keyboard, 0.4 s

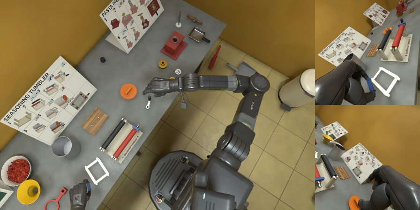R -40 983 350, -46 89 1, -89 -46 2, 31, tips 16 15 124, 15 79 125, 6 43 74, -10 40 66, -21 39 60. L -344 1096 -88, -3 98 18, 23 18 -96, 19, tips 16 -24 124, 14 -70 125, 7 -45 62, -10 -43 56, -22 -42 51. Base. Camera 1225, -1 96 29, 100 1 0

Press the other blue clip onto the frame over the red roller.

R> x1 L> d53 r7 w62 i3 q14 x15
